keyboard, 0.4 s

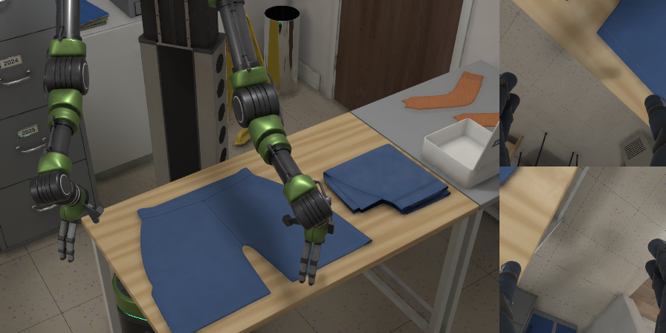R -449 1243 1289, 0 100 0, -33 0 -94, 126, tips 0 -74 146, 12 73 147, -12 73 147. L 155 1245 1210, 0 100 0, 32 0 95, 126, tips 0 74 146, 12 -73 147, -12 -73 147. Base. Camera 2158, 0 62 79, 100 1 0

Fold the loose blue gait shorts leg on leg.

R> d32 f8 w2 k2 e1 j1 x31 thumb 0 17 -1 index 0 -16 -1 middle 0 -16 -1 L> d15 f7 w4 k3 q7 l1 x31 thumb 0 -17 0 index 0 17 0 middle 0 17 0
